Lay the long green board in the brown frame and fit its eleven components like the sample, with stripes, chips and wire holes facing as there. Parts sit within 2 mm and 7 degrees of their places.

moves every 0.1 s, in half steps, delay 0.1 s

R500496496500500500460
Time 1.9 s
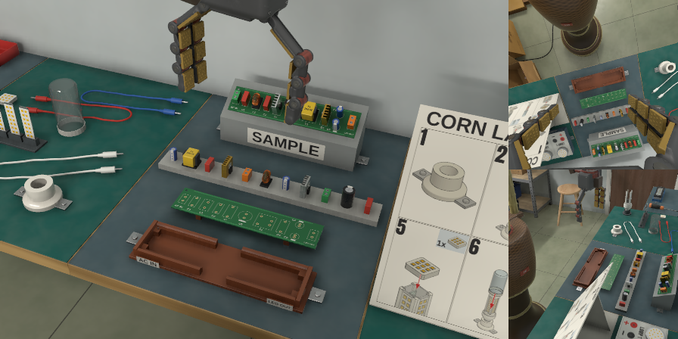C539 R498588391500600499416500554132e469480298

R502504502500502500460
R502518510500504500460
R504540524496520504500
R506562540492542508460
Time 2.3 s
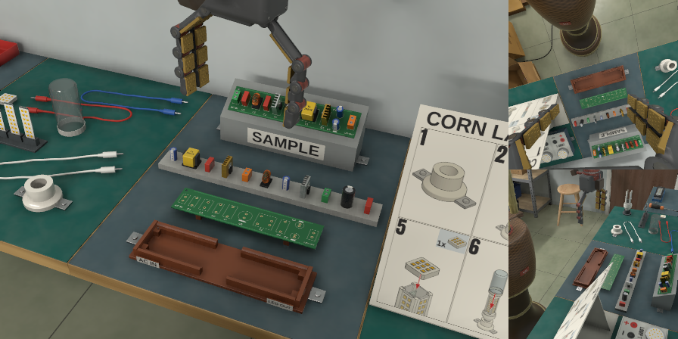C539 R499593393499600498420500560125e471482303

R508580550488562514460
R508586550488572516460
R506584546492576518464
R504584544496576520500
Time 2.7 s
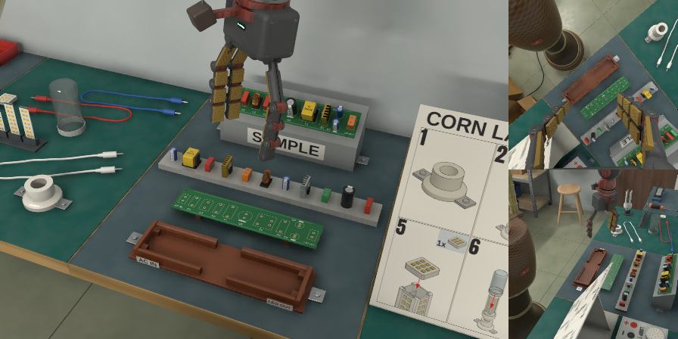C539 R500611405485599492459501591089e479492323

R504586540498576522500
R504590538500576522500
R504590534504574520500
R504592528506566518500
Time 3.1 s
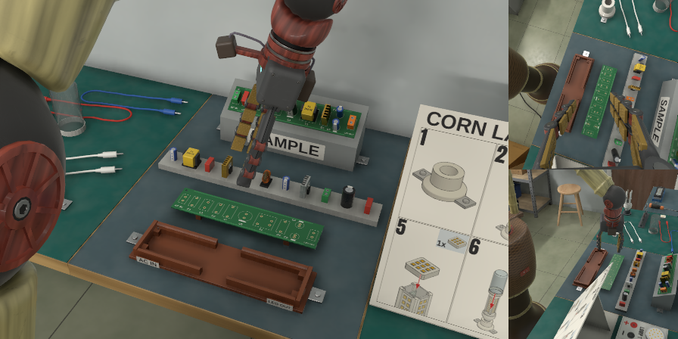C539 R501634415467594506520501598072e488503334

R504584516506546512500
R502572506504522504500
R500552500504508500500
R500532498
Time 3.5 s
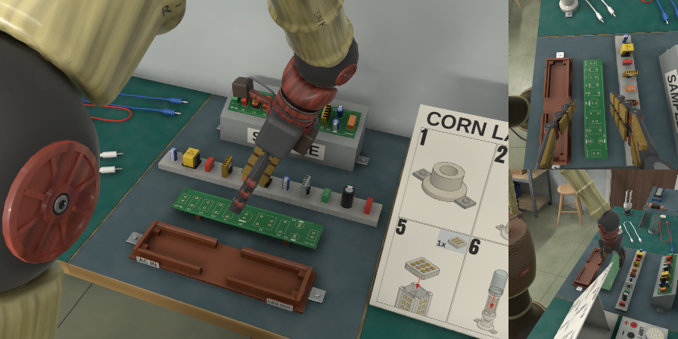C539 R501648417465593513535501594072e493510339

R502514496
R502502496
hold
hold
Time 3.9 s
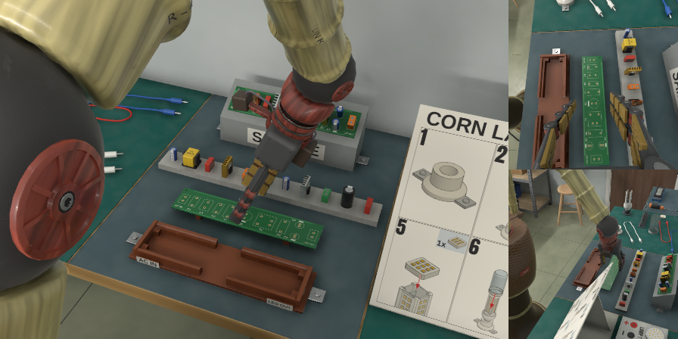C539 R501650417465593514535500593072e493511340

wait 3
R500494496
R500492494
hold
hold
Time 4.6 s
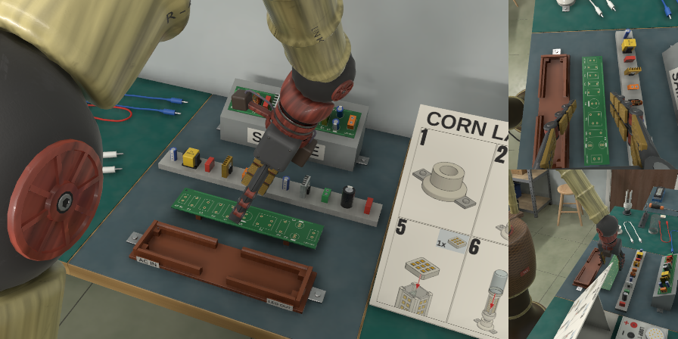C539 R501649416465593514535500594072e493511340

hold
hold
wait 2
R500506500
R498518502
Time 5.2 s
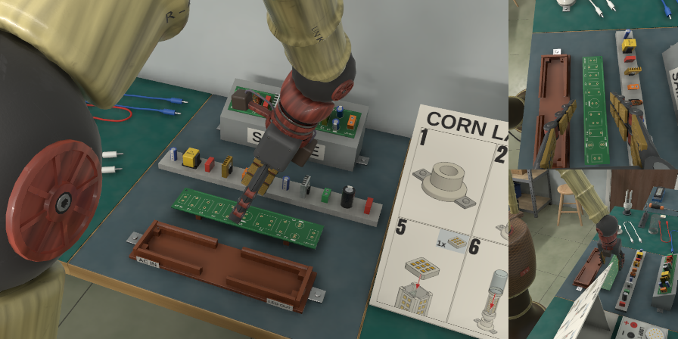C539 R501650416465593514535500594072e493511340

R498528502500498500500
R500530502
R500524498
R500512498
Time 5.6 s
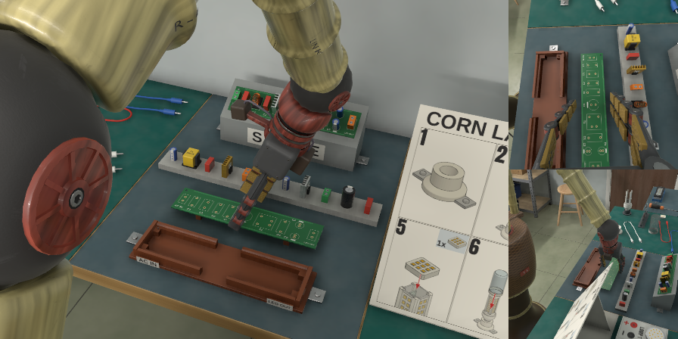C539 R501656417465593513534500594072e494515343

R500502496
R500498496
hold
R502496498500500500479
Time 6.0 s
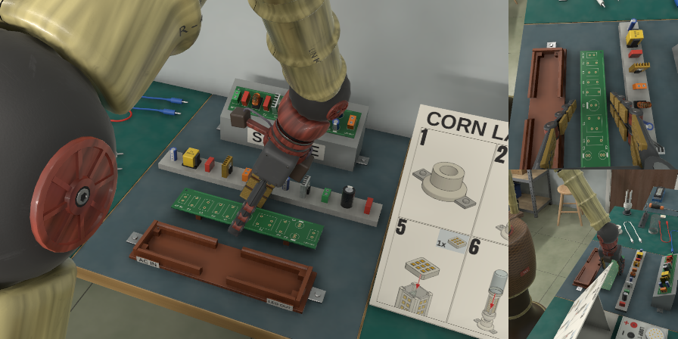C539 R500658417465593513535500594072e494516344

hold
hold
hold
hold
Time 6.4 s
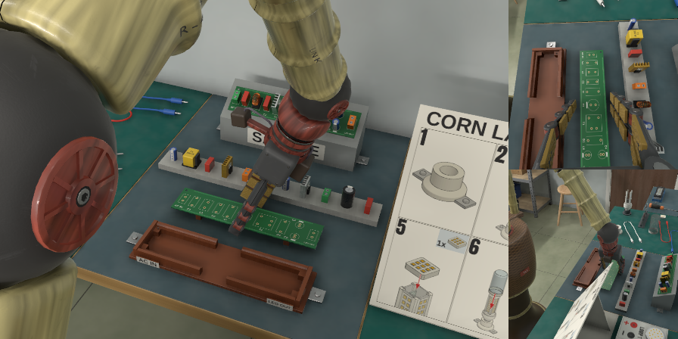C539 R501658417465593513535500594070e494516344

hold
hold
hold
hold
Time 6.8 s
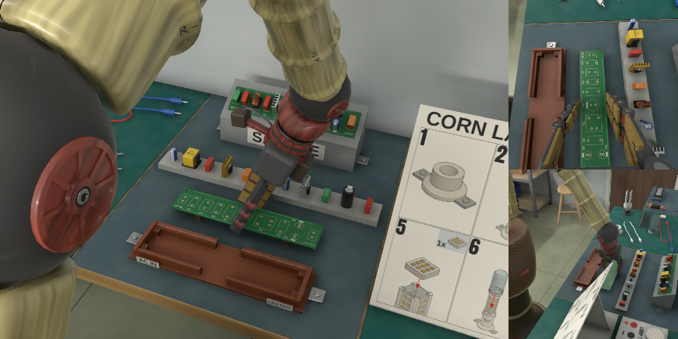C539 R501658417465593513535500594055e494516344

hold
R500484498
R498472494
R494464480
R488464462
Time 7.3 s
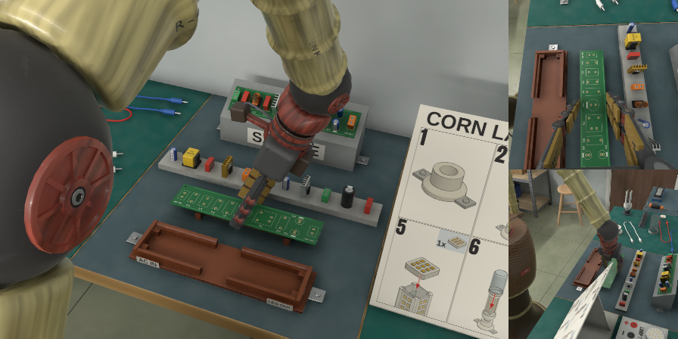C539 R500653415465593513535500594055e493512341

R480474442
R474484430
R472494424
R476500428
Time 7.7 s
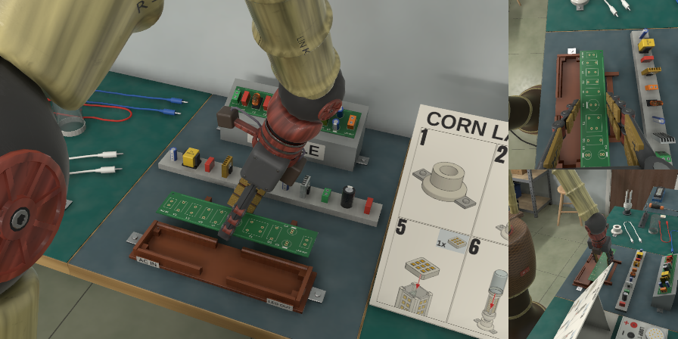C539 R495650402465593514535499594055e490505332

R480508440
R484512456
R492514476
R498514490
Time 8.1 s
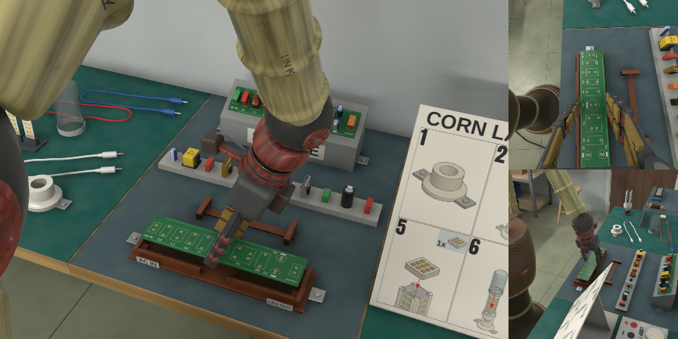C539 R491653393465593513535500594055e489503329

hold
hold
hold
R500496496
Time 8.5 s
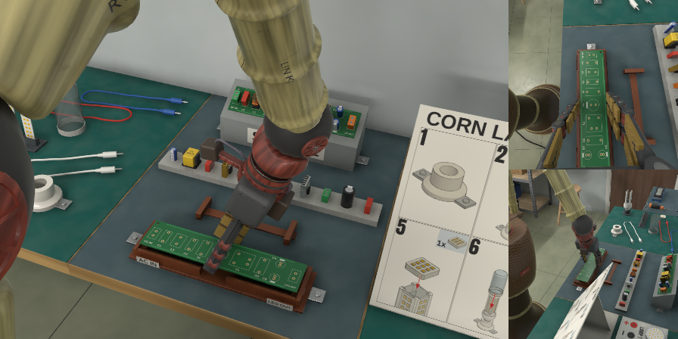C539 R491654393465593513535500594055e489504329

hold
hold
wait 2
R500498498
R500502498
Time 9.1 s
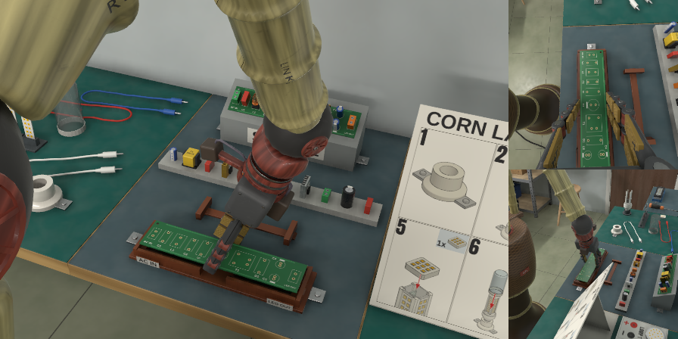C539 R491654393465593513535500594055e489504329

R500504498
R500504498
R500504498
R500504498
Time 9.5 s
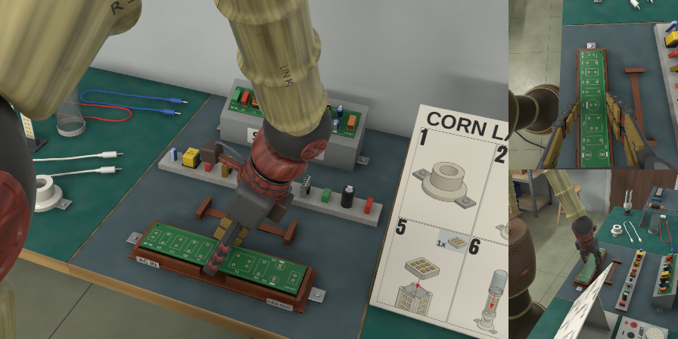C539 R491656393465593513535500594055e489505330

R502504498
R502504496
R500502496
R500500498
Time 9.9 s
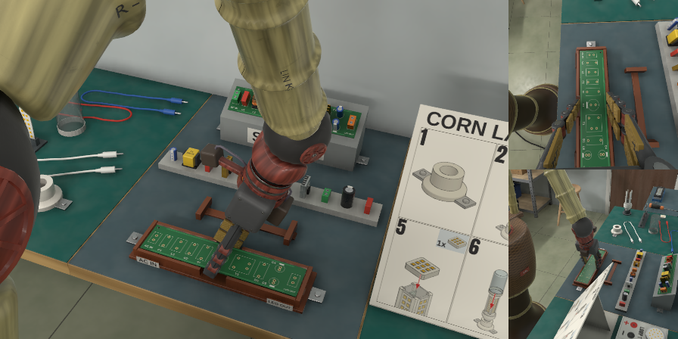C539 R491657393465593513535500594055e490506331

hold
hold
R500498498500500500511
hold
hold
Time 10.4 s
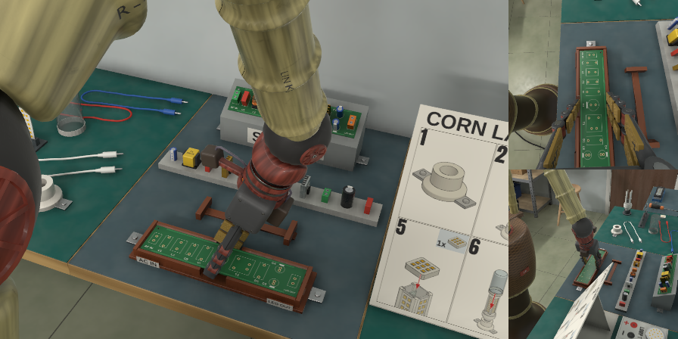C539 R491657393465593513535500594058e490506331

hold
hold
hold
hold
hold
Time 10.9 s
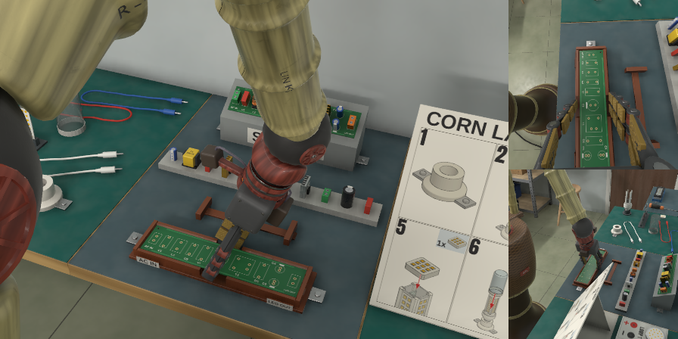C539 R491658393465593513535500594066e490506331

R500484496
R500470498
R504454502500500498500
R506446512498500496500
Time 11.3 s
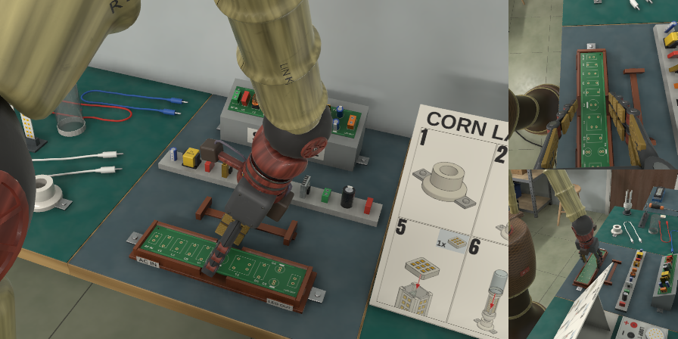C539 R492652393466593513535500594066e488503328

R516452540496500490500
R526468568494500484466
R532482588492500482500
R534492592492500480500
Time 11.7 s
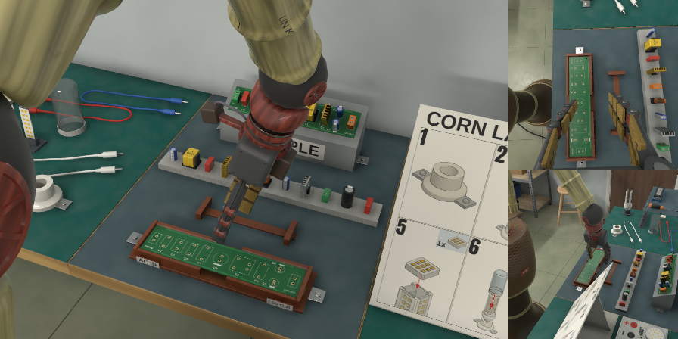C539 R496645406475597509535500594066e486503333

R536496592494500478500
R536496590496500478500
R534496588494500478500
R532498584494500478500
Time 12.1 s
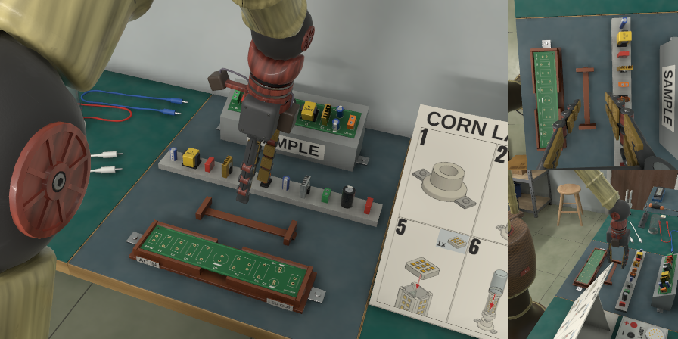C539 R504645427491600502534501594044e485511346

R528502572496500484500
R522504554498500490500
R514506532502500494500
R508508514
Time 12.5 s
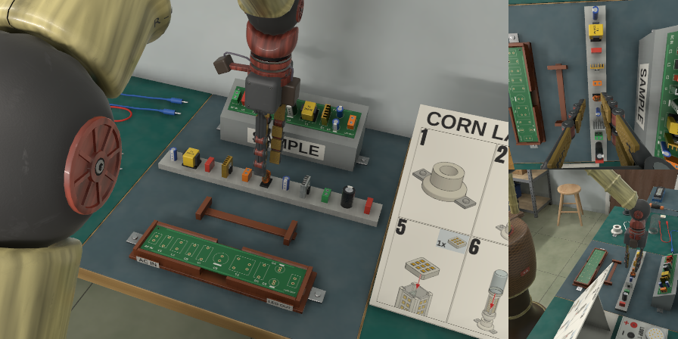C539 R509647440499600499535501594032e484520355

R504504502
hold
R500496498500500500500
hold
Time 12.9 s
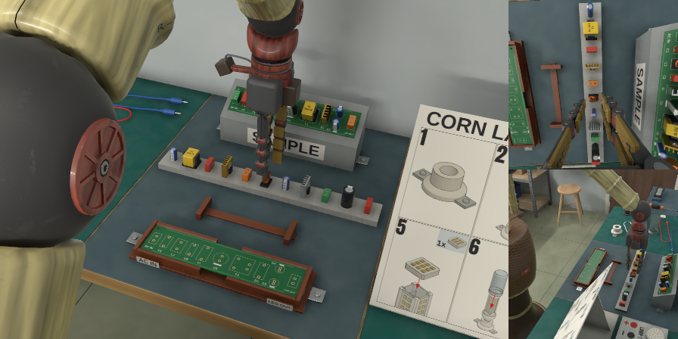C539 R509648441500600500535500594032e485521355

hold
hold
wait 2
R502506496
R502516498
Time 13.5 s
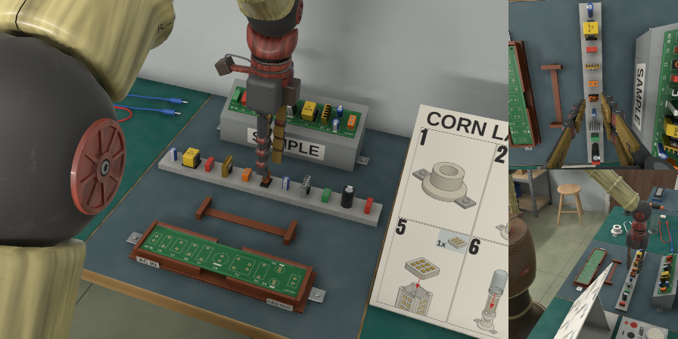C539 R509648441500600500535500594032e485521356

R502524498
R500524498
R500520494
R500512496500500500500
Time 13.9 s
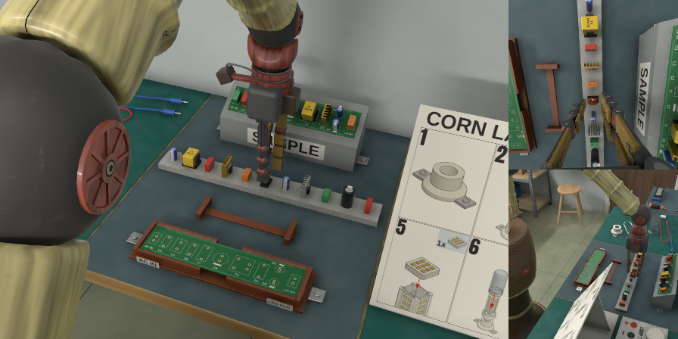C539 R509654441500600500535500594032e485524358

hold
R500498496
R500496496500500500488
hold
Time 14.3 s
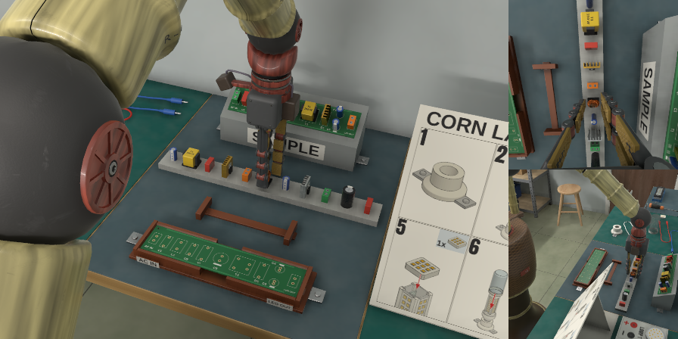C539 R509655441500600499535501594032e485525358

R500496498
hold
hold
hold
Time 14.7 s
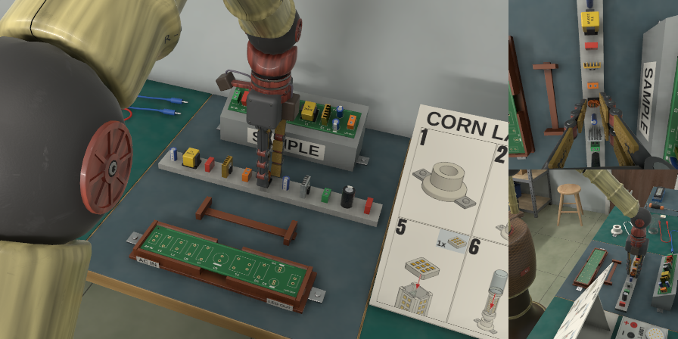C539 R509655441500600499535501594024e485525358

hold
R500496496500500500496
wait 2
R500484498
R500470496
R492450488
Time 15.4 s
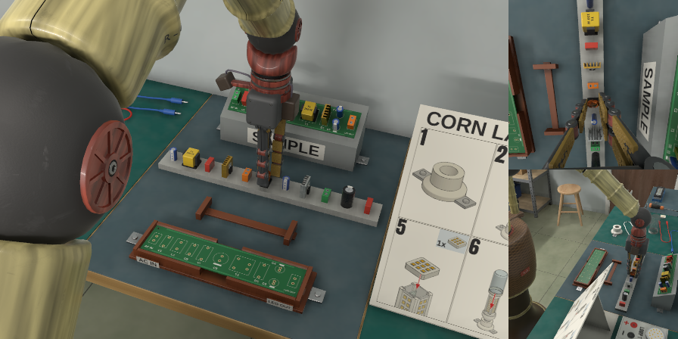C539 R509654441500600499535501594024e485523357

R482440474
R458448450
R438470426500500500500
R426486414
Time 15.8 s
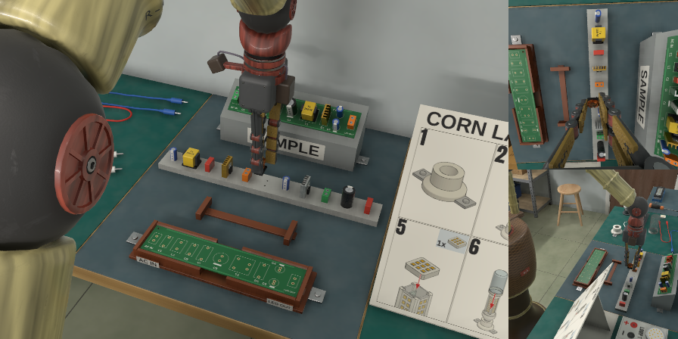C539 R503644433500600500535500594024e480511348

R426492412
R426498412
R428500414
R428504416
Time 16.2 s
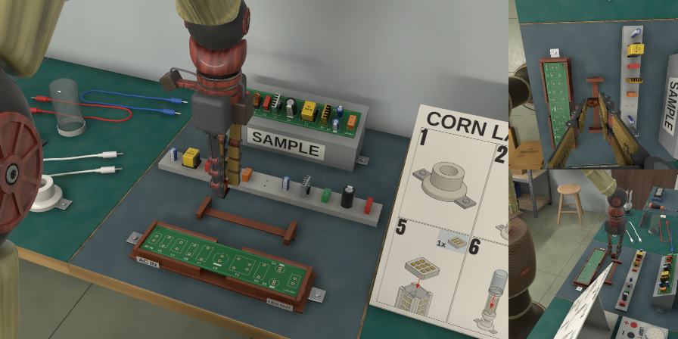C539 R487643414501600500535499594024e471501336

R434510422
R452522442
R472530464
R490530484
